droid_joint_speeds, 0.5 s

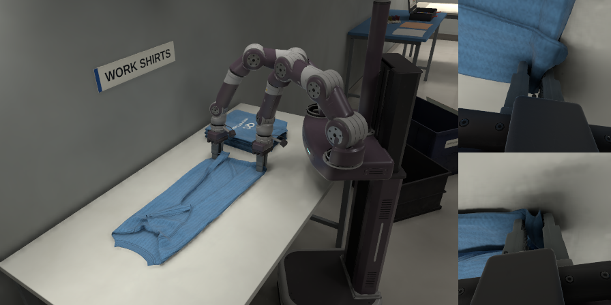R joints 7 46 25 82 19 25 9, 507 -210 15, 8 13 -99, -54 -82 -15, 24. L joints -53 41 27 91 -20 25 39, 314 -97 15, 8 14 -99, -54 -83 -16, 18. Torso joints 709. Base. Camera 406 1291 904, 3 -86 -50, -100 -1 -4

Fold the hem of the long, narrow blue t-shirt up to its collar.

[-0.01, 0.00, 0.01, -0.01, 0.04, -0.01, -0.03, 0.81, 0.01, 0.00, 0.00, 0.00, 0.00, 0.00, -0.01, 0.86, 0.000, 0.000, 0.000, 0.000]
